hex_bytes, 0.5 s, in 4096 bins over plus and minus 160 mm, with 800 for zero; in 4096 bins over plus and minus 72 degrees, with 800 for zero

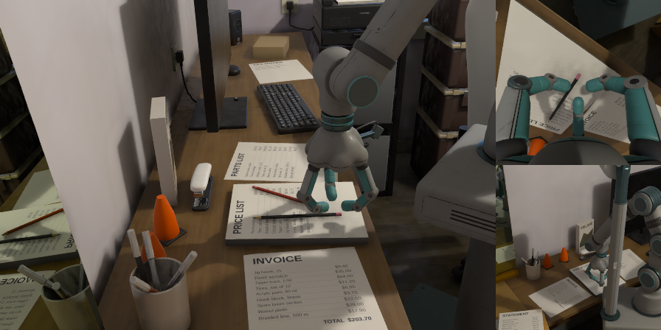R 147 545 829, 0 100 0, 1 0 -100, 31, tips 0 -26 161, 22 13 161, -22 13 161. Camera 590, -2 47 88, 100 5 0

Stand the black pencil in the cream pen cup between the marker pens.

8037FF944800800807D40800800800800800800800800800
